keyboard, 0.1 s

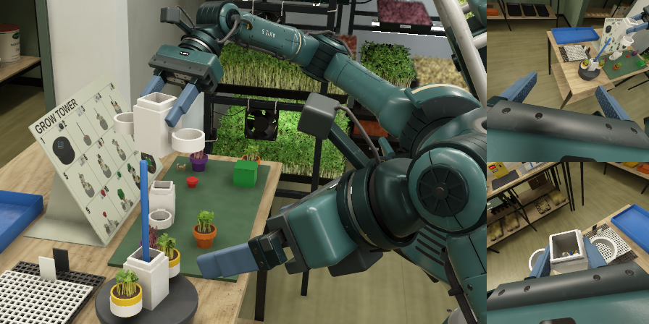R -123 342 925, -43 58 -69, -85 0 53, 54. L 24 298 489, -64 56 52, 63 0 77, 110. Base. Camera 737, 2 41 91, 100 -4 0

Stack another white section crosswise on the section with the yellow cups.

R> a4 r5 s11 q2 x9
